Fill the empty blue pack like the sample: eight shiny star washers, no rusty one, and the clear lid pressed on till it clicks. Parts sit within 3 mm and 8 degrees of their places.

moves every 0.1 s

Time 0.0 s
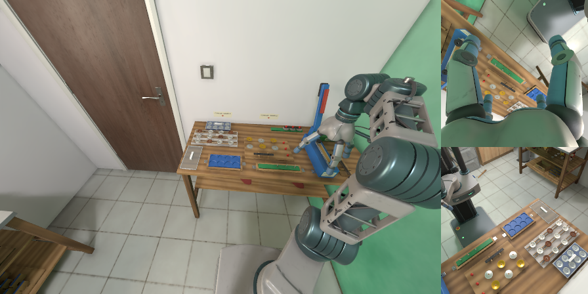C544 R598604352500600500401500514160t500407658i593500658m500593658r407500658e574548287

hold
B504500502
B513500509
B526500518
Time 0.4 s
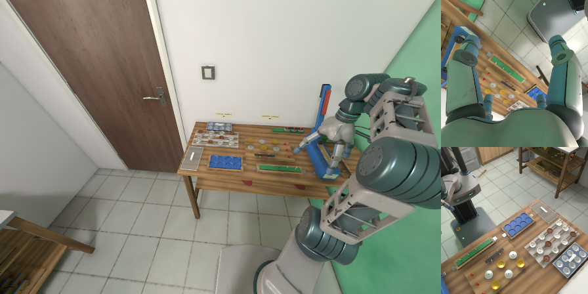C544 R598604352500600500401500514160t500407658i593500658m500593658r407500658e574548286

B539501527
B548502534
R499500502 B555502538
B560502538
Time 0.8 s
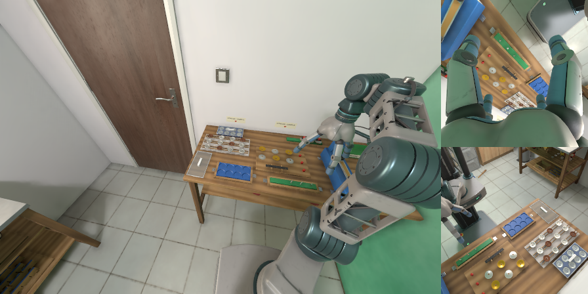C544 R598604352500600500401500514160t500407658i593500658m500593658r407500658e574548284

B562502539
B560502540
B555502537
B547502531
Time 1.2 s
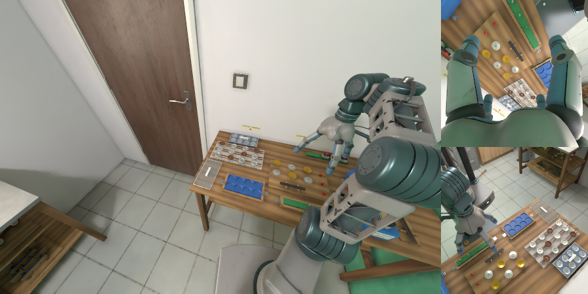C544 R598604352500600500401500514160t500407658i593500658m500593658r407500658e574548284

B538501524
B526501516
R501500498 B513500508
hold
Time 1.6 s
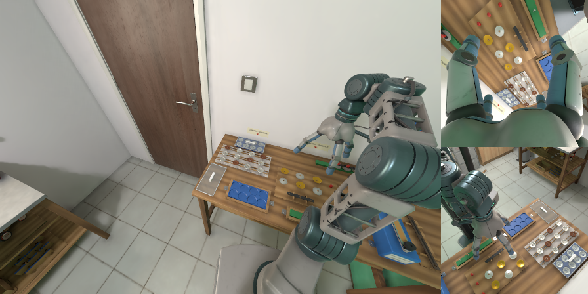C544 R598604352500600500401500514160t500407658i593500658m500593658r407500658e574548287

hold
hold
hold
R497502504500499500500t500507500i493500500m500493500r507500500e520502501
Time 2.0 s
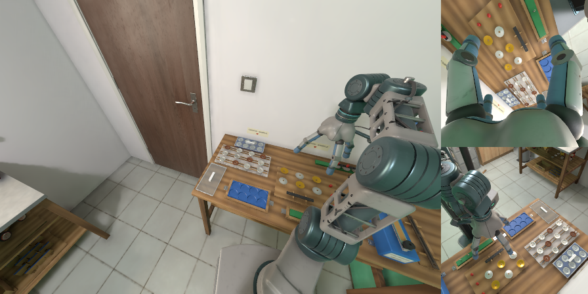C544 R598604352500600500401500514160t500407658i593500658m500593658r407500658e574548287

R491505506500498500500t500512500i488500500m500488500r512500500e535505502
R489508505500497500500t500511500i489500500m500489500r511500500e530507503
R481511508500496501500t500511499i489500499m500489499r511500499e520511509
R470517515500494501500t500511500i489500500m500489500r511500500
